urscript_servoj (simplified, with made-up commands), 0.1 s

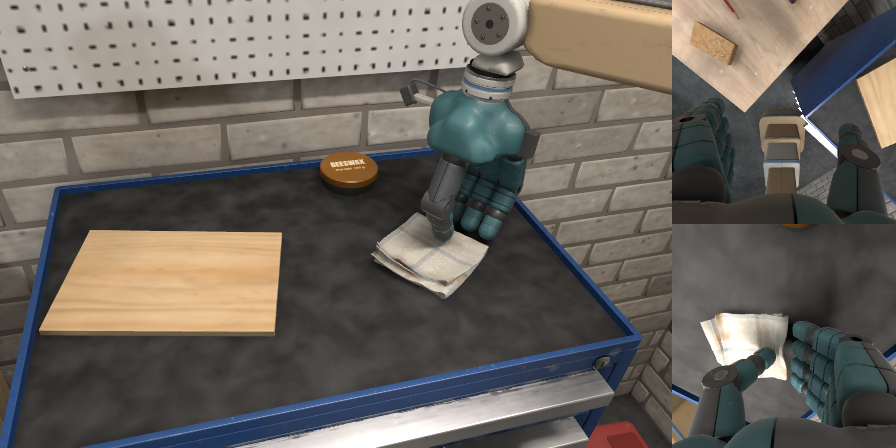R joints 1 69 81 73 -87 92, 386 -631 995, 1 8 -100, -18 -98 -8, 23, tips 0 -26 180, 43 23 183, 14 23 183, -14 23 183, -43 23 183. L joints 73 -7 41 9 -109 117, 654 -25 1133, 0 0 -100, 0 -100 0, 156, tips 0 97 180, 43 -93 183, 14 -93 183, -14 -93 183, -43 -93 183. Torso joints 674. Camera 230 3 1456, 38 -70 -61, -86 -50 4
right: servoj([0.0228, 1.1975, 1.4105, 1.2778, -1.5243, 1.6108])
right: rq_move(218)
right: set_thumb([0.000, -0.026, 0.180])
right: set_index([0.043, 0.023, 0.183])
right: set_middle([0.014, 0.023, 0.183])
right: set_ring([-0.014, 0.023, 0.183])
right: set_little([-0.043, 0.023, 0.183])
left: servoj([1.2768, -0.1218, 0.7205, 0.1657, -1.8939, 2.0366])
left: rq_move(0)
left: set_thumb([0.000, 0.097, 0.180])
left: set_index([0.043, -0.093, 0.183])
left: set_middle([0.014, -0.093, 0.183])
left: set_ring([-0.014, -0.093, 0.183])
left: set_little([-0.043, -0.093, 0.183])
set_torso([0.674])

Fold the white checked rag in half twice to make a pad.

right: servoj([0.0243, 1.1854, 1.4094, 1.2631, -1.5214, 1.6129])
right: rq_move(217)
right: set_index([0.043, 0.022, 0.183])
right: set_middle([0.014, 0.022, 0.183])
right: set_ring([-0.014, 0.022, 0.183])
right: set_little([-0.043, 0.022, 0.183])
left: servoj([1.2754, -0.1219, 0.7236, 0.1655, -1.8958, 2.0364])
